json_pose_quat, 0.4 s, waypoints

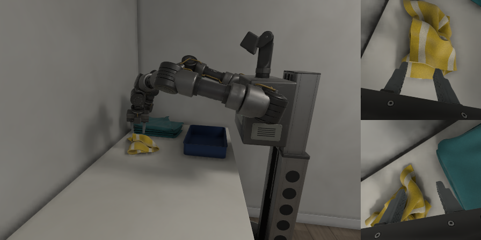R 704 -190 128, 36 -5 -93, -29 -96 -6, 56. L 655 -6 125, 12 -31 -94, -97 -25 -5, 48. Base. Camera 283 1055 503, 13 -95 -27, -99 -14 3
{"right": {"position": [0.704, -0.190, 0.128], "rotation": [0.004, -0.972, 0.149, -0.184], "gripper": 0.056}, "left": {"position": [0.655, -0.006, 0.125], "rotation": [0.084, 0.778, -0.606, 0.145], "gripper": 0.048}, "base": [0.000, 0.000, 0.000]}

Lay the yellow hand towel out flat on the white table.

{"right": {"position": [0.723, -0.192, 0.115], "rotation": [0.000, -0.976, -0.001, -0.218]}, "left": {"position": [0.653, -0.024, 0.117], "rotation": [0.081, 0.835, -0.529, 0.133]}}
